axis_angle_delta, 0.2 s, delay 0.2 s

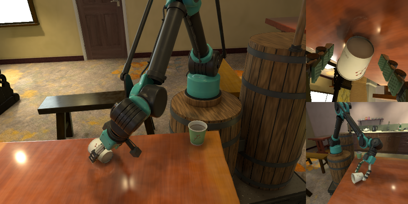R 727 336 40, 35 -49 -80, 82 57 1, 86. Camera 665 985 560, -16 -87 -47, -98 21 -5

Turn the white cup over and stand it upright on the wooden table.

position: 0.4 -0.6 0.4; rotation: 0.84 0.54 -0.03 17.6
